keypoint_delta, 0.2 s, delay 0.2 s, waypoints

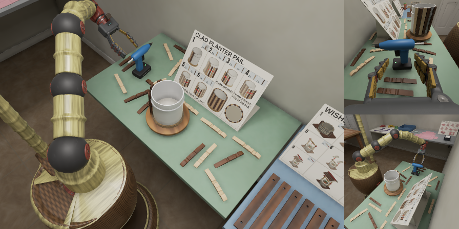R -222 874 987, 69 49 -53, -62 1 -79, 80. Base. Camera 1001, 0 83 55, 100 0 0

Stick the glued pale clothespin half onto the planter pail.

R552540456502500506506500502 B500500500
